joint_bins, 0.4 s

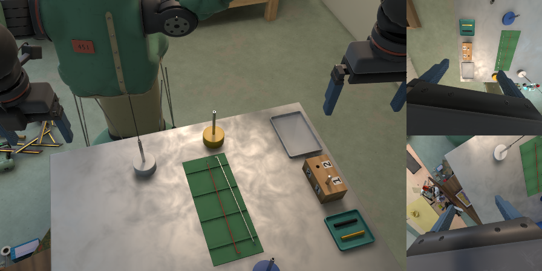R joints 119 31 -90 106 -59 96 -102, 637 -13 1134, -5 2 -100, 2 100 2, 92. L joints -13 125 26 93 124 -96 17, 665 565 1204, 0 0 -100, 0 -100 0, 110. Torso joints 486. Camera 1073 262 1657, -62 4 -78, 7 100 0

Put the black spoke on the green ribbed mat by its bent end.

116 126 133 120 165 120 147 169 128 128 128 128 128 128 128 255 128
